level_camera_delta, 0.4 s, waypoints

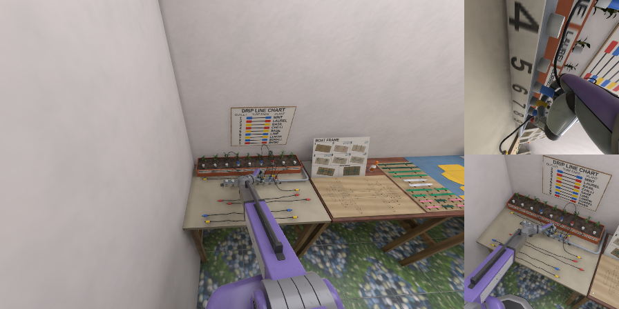R 236 837 731, 91 41 5, -5 0 100, 0, tips 17 37 104, 19 59 104, 7 32 70, -8 28 63, -17 31 56. Base. Camera 893, 0 64 76, 100 0 0

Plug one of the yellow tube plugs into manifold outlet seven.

R502500500500500499500t499498500i500501500m500500500r500500499l500500501 B500500500
